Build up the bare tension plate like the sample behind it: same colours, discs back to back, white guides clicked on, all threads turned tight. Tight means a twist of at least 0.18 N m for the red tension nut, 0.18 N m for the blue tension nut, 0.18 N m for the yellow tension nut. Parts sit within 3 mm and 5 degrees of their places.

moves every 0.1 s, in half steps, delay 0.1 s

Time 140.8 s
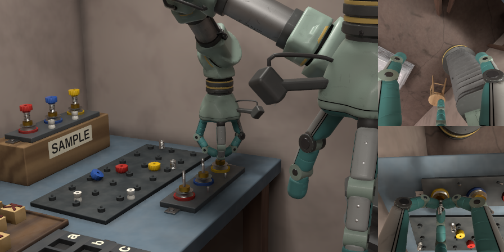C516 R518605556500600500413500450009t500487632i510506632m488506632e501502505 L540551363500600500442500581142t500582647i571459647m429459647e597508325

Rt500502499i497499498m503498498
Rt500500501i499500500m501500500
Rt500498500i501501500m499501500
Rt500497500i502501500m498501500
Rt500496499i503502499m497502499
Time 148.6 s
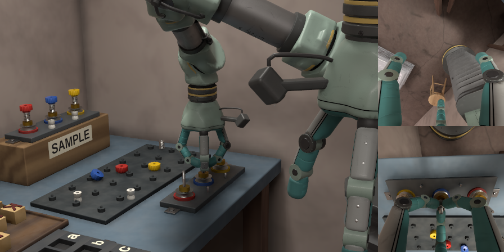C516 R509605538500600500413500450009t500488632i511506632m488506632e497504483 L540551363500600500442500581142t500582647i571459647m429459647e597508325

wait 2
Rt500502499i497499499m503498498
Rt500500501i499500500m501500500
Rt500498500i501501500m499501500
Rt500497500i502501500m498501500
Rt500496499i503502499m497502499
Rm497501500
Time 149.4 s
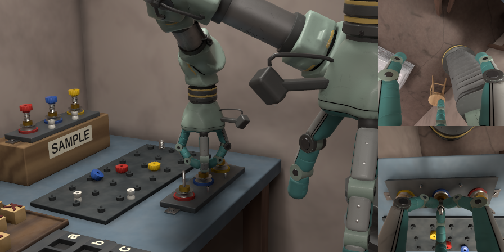C516 R509605538500600500413500450013t500486632i512507632m487507632e497504483 L540551363500600500442500581142t500582647i571459647m429459647e597508325

Rt500498500i503502500m498501500
Ri502501501
R504488498t500499501m500501501
R502472499
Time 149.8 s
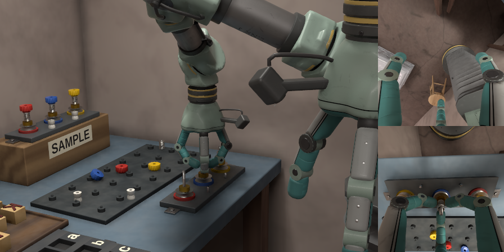C516 R509605538500600500413500450019t500483632i515509632m484509632e497504483 L540551363500600500442500581142t500582647i571459647m429459647e597508325

R498450505501502502500e518468488
R496424518500508500500
R484424545500512500500
R469444582500518500500
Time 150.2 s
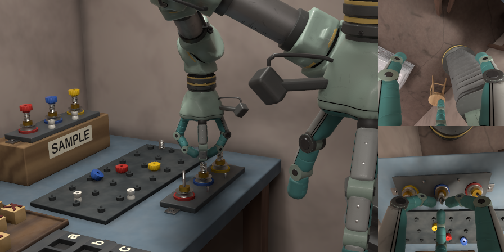C516 R508596540500600501412500453020t500482633i516509632m484509633e500498482 L540551363500600500442500581142t500582647i571459647m429459647e597508325

R456472612500520500500
R450490631500522500500
R447498638500522500500e487550607
R445500639501522502500e494554610
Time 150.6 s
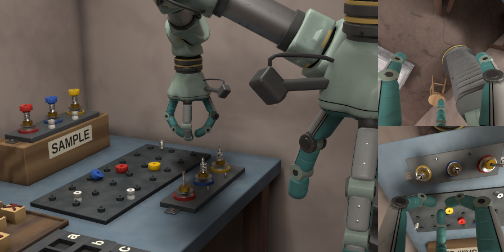C516 R500593559500600500407500463020t500482633i516509632m484509633e498504496 L540551363500600500442500581142t500582647i571459647m429459647e597508325

R447500638501522502500e500558614
R447500638501522502500e505566615
R448502635501522502500e514570618
R447506633501522502500
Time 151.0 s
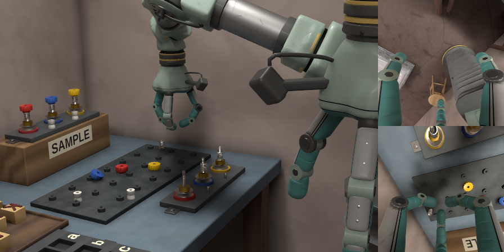C516 R492593579500600500404500473020t500482633i516509632m484509633e498510510 L540551363500600500442500581142t500582647i571459647m429459647e597508325

R454514613501520502500
R468526583501514502500
R481530549
R492524523501504502500
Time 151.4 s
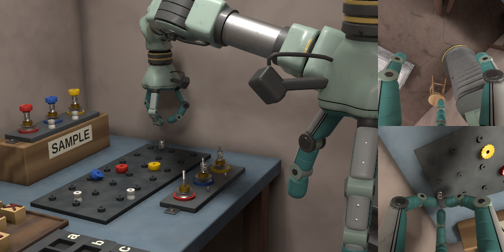C516 R485597596501600499401500483020t500482633i516509632m484509633e502522528 L540551363500600500442500581142t500582647i571459647m429459647e597508325

hold
hold
hold
hold
hold
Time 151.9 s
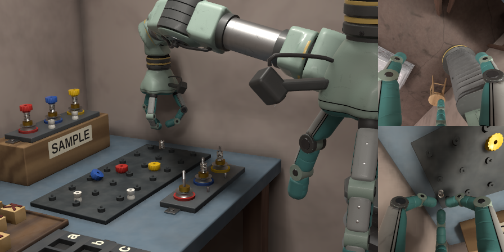C516 R484599598500600500401500485020t500482633i516509632m484509633e503526532 L540551363500600500442500581142t500582647i571459647m429459647e597508325

hold
R502508499
R502522499
R502542499
R503556501
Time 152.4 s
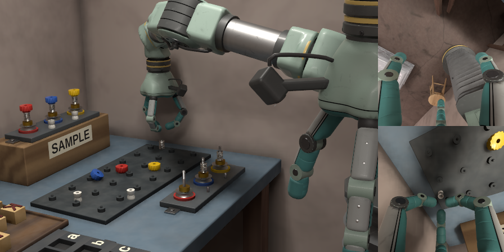C516 R484602598500600500401500484020t500482633i516509632m484509633e502528532 L540551363500600500442500581142t500582647i571459647m429459647e597508325

R503556501
R503544501
R504526498
hold
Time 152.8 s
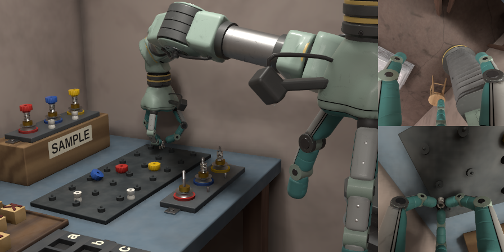C516 R484611598500600500401500484020t500482633i516509632m484509633e502532533 L540551363500600500442500581142t500582647i571459647m429459647e597508325

hold
hold
hold
Rt500505500i496498500m504497500
hold
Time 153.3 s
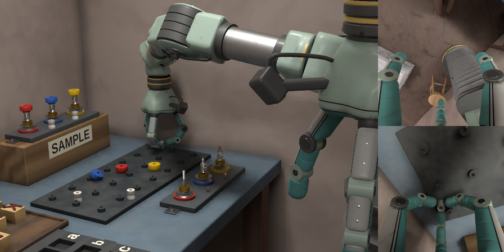C516 R484611598500600500401500484020t500482633i515509632m485509633e502532533 L540551363500600500442500581142t500582647i571459647m429459647e597508325

Rt500505500i496498500m504497500
Rt500504500i496498500m505497500
Rt500500499i499499499m502499499
Rt500502498i497498497m504498496
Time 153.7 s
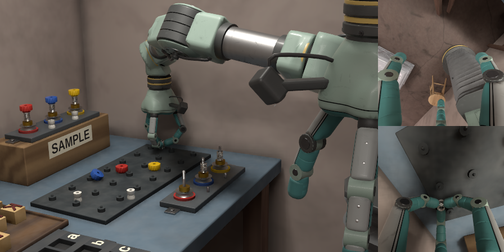C516 R484611598500600500401500484011t500487633i512507633m488507634e502532533 L540551363500600500442500581142t500582647i571459647m429459647e597508325

Rt500504496i494496495m506496494
Ri493496495m507496494
R503490501m506496496
R503478501
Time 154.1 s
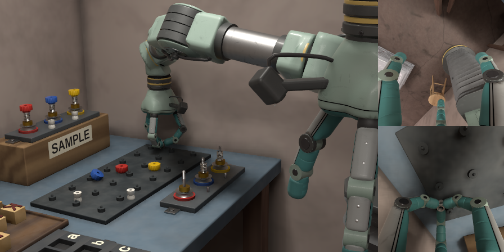C516 R484611598500600500401500485010t500487632i511506631m489506632e502532533 L540551363500600500442500581142t500582647i571459647m429459647e597508325

R504454498501498502500
R503424494501496502500i494497497
R507406476500492500500e494440464
R511400444500488500500e486422437
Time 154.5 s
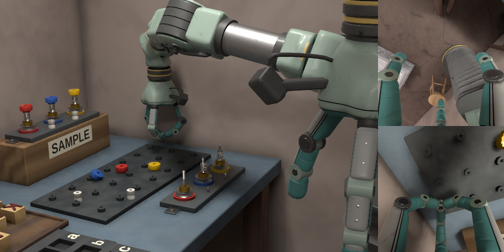C516 R484604597499600500401499483010t500487632i511506632m489506632e502529532 L540551363500600500442500581142t500582647i571459647m429459647e597508325

R520418410500484500500e478414405
R525446382500482500500e472422381
R529472364500482500500e473434369
R530488354499482498500e480442366
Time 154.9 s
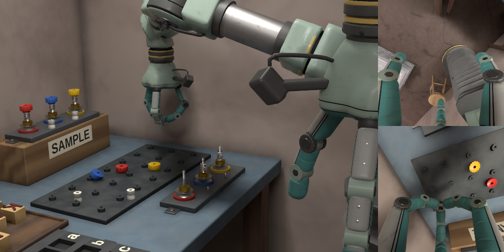C516 R487592581499600501404499474010t500487632i511506632m489506632e498513514 L540551363500600500442500581142t500582647i571459647m429459647e597508325

R531496351499482498500e486450364
R533498350499482498500e495454364
R535498349499482498500e502458365
R535498349499482498500
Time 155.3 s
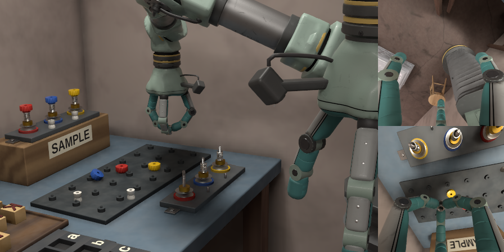C516 R491592560499600501406499465010t500487632i511506632m489506632e497507498 L540551363500600500442500581142t500582647i571459647m429459647e597508325

R532496349499482498500
R531496351499482498500
R530498359499482498500
R528502371500484500500e532486383
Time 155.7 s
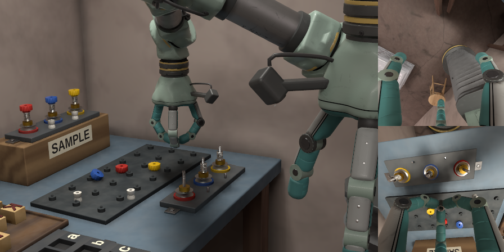C516 R495592536500600501410500456010t500487632i511506632m489506632e498501476 L540551363500600500442500581142t500582647i571459647m429459647e597508325

R525508398498488501500
R518514431
R511516462
R507514483499498498500
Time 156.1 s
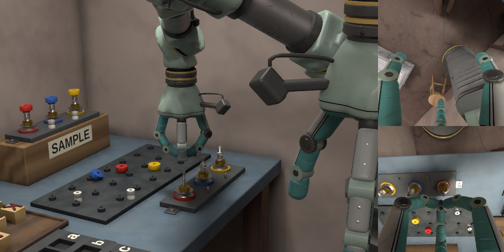C516 R498593520499600501413500451010t500487632i511506632m489506632e503499461 L540551363500600500442500581142t500582647i571459647m429459647e597508325

R503510494
hold
R502500499i495496496
hold
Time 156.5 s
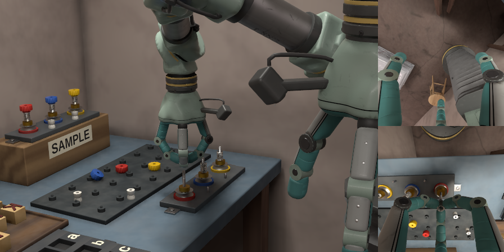C516 R499595519500600500413500450010t500487632i511506632m489506632e502501459 L540551363500600500442500581142t500582647i571459647m429459647e597508325

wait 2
R502498499
R502500499
R502504499
R502508499
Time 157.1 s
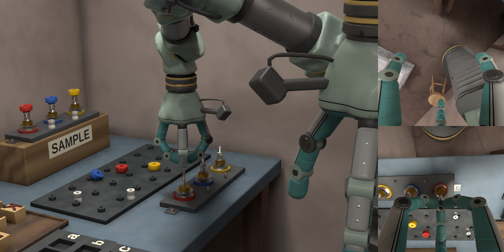C516 R498595519500600500413500450010t500487632i511506632m489506632e502501459 L540551363500600500442500581142t500582647i571459647m429459647e597508325

R503512501
R503516501
R503528501
R503538501
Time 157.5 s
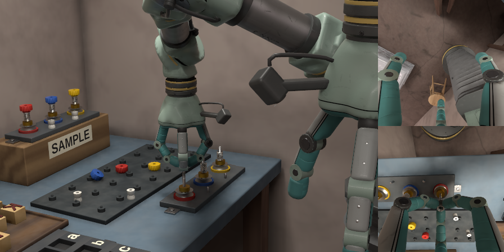C516 R498598519500600500413500450010t500487632i511506632m489506632e501503459 L540551363500600500442500581142t500582647i571459647m429459647e597508325

R503540501
R503534501
hold
hold
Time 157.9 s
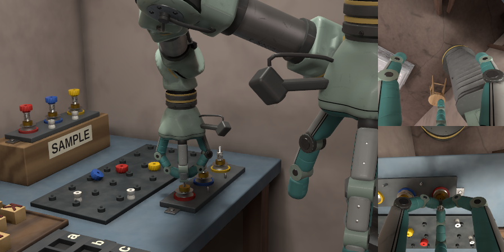C516 R498604519500600500413500450010t500487632i511506632m489506632e498507460 L540551363500600500442500581142t500582647i571459647m429459647e597508325

R504502498
hold
hold
hold
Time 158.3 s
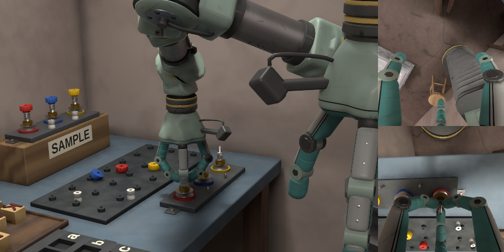C516 R499605519500600500413500450010t500487632i511505632m489506632e498509460 L540551363500600500442500581142t500582647i571459647m429459647e597508325

Rt500503498i496498497m504497497
R503496501t500501499i498499499m501499499
Rt500499500i501500500m499500500
Rt500498500i502501500m498501500
Rt500497500i503502500m498502500
